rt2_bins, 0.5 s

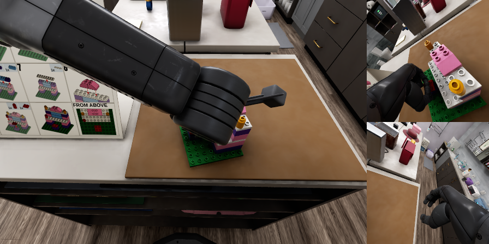R 477 -287 313, 0 0 -100, 94 -35 0, 27, tips 15 25 125, 24 67 125, 6 68 126, -10 40 66, -22 39 59. L 411 -16 42, 1 -2 -100, -97 -26 -1, 0, tips 17 -38 104, 20 -50 104, 6 -44 75, -10 -40 66, -21 -39 60. Base. Head 2 42. Camera 165 1 388, 61 3 -80, 3 -100 -1

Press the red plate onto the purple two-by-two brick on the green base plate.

0 130 128 127 128 128 128 182 128 128 128 128 128 128 128 128 128 128 128 128 128 128 128 129 129 135 128 127 135 254 129 120 122 129 136 122 128 128 125 128 128 126 129 128 125 128 128 128 128 128
